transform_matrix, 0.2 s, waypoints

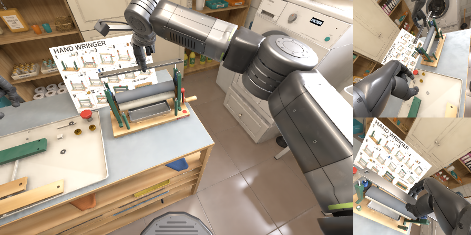R 577 123 1116, 0 -1 -100, 94 33 0, 19, tips 15 30 124, 24 63 125, 7 63 125, -10 43 56, -22 42 51. L 329 406 1162, 0 0 -100, -94 34 0, 11, tips 15 -28 124, 15 -66 125, 6 -43 74, -10 -40 66, -22 -39 60. Base. Head 0 50. Camera 73 4 1438, 63 0 -77, 0 -100 0
right matrix: -0.332 0.943 -0.003 0.577 0.943 0.332 -0.006 0.123 -0.005 -0.005 -1.000 1.116; gripper: 0.019; thumb: 0.015 0.030 0.124; index: 0.024 0.063 0.125; middle: 0.007 0.063 0.125; ring: -0.010 0.043 0.056; little: -0.022 0.042 0.051
left matrix: -0.337 -0.941 -0.004 0.329 -0.941 0.337 -0.002 0.406 0.003 0.003 -1.000 1.162; gripper: 0.011; thumb: 0.015 -0.028 0.124; index: 0.015 -0.066 0.125; middle: 0.006 -0.043 0.074; ring: -0.010 -0.040 0.066; little: -0.022 -0.039 0.060
base: 0.000 0.000 0.000
head: -0.001 0.873

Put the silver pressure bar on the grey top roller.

right matrix: -0.360 0.933 0.002 0.579 0.933 0.360 -0.007 0.131 -0.007 -0.001 -1.000 1.106; gripper: 0.004; thumb: 0.018 0.059 0.112; index: 0.022 0.049 0.120; middle: 0.006 0.049 0.119
left matrix: -0.338 -0.941 -0.004 0.328 -0.941 0.338 -0.001 0.405 0.002 0.003 -1.000 1.162; middle: 0.006 -0.043 0.073; ring: -0.010 -0.041 0.066; little: -0.021 -0.039 0.060
